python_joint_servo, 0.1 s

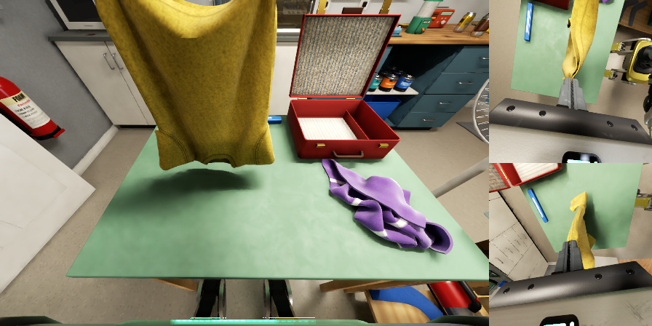R joints 153 15 -120 76 -34 85 140, 425 -45 412, 21 17 -96, -98 4 -20, 2. L joints 142 38 -110 72 -38 103 -50, 427 187 411, 0 -34 -94, -100 0 0, 2. Torso joints 332. Base. Head 0 49. Camera 118 0 403, 66 0 -75, 0 -100 0
right.servo_j([2.673, 0.270, -2.099, 1.324, -0.590, 1.491, 2.451])
right.gripper.move(0.002)
left.servo_j([2.479, 0.663, -1.923, 1.260, -0.670, 1.791, -0.872])
left.gripper.move(0.002)
torso.move(0.332)
base.move(0.000, 0.000, 0.000)
head.move(-0.001, 0.849)

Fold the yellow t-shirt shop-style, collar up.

right.servo_j([2.674, 0.270, -2.099, 1.323, -0.589, 1.491, 2.452])
right.gripper.move(0.000)
